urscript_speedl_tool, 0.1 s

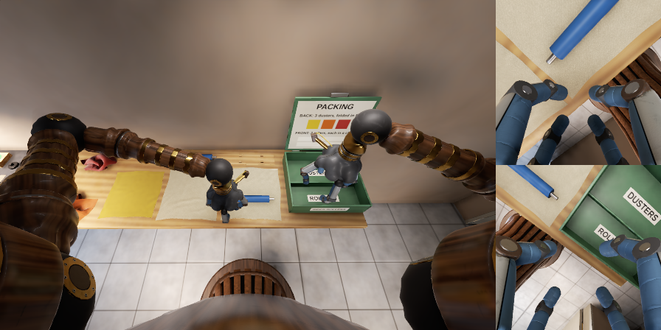R 266 603 326, -7 100 1, 99 7 -13, 90, tips 0 -55 179, 54 0 179, 0 54 179, -54 0 179. L -85 763 297, 0 100 0, 100 0 0, 50, tips 0 35 179, 35 0 179, 0 -34 179, -34 0 179. Base. Head 0 56. Camera 873, 0 83 56, 100 0 0

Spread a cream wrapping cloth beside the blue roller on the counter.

speedl(in_tool([-0.033, 0.023, 0.021, -0.15, 0.01, -0.27]), a=5) # right
rq_move(138) # right
set_thumb([0.000, 0.000, 0.000]) # right
set_index([0.000, 0.000, 0.000]) # right
set_middle([0.000, 0.000, 0.000]) # right
set_ring([0.000, 0.000, 0.000]) # right
speedl(in_tool([0.000, 0.000, 0.000, 0.00, 0.00, 0.00]), a=5) # left
rq_move(190) # left
set_thumb([0.000, 0.000, 0.000]) # left
set_index([0.000, 0.000, 0.000]) # left
set_middle([0.000, 0.000, 0.000]) # left
set_ring([0.000, 0.000, 0.000]) # left
set_base([0.000, 0.000, 0.00])
set_head([0.00, 0.00])
